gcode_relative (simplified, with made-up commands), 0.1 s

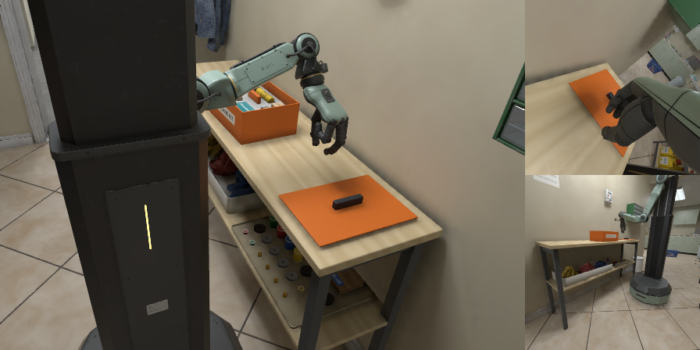R 26 -525 928, 2 9 -100, -94 -33 -5, 29, tips 20 32 149, 31 80 150, 9 80 150, -13 48 79. Base. Camera -793 79 1471, 74 -38 -55, -42 -91 6

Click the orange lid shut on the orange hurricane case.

G91 G1 X-23.9 Y-1.2 Z-5.9 A-1.2 B0.2 C-3.6 S28.9
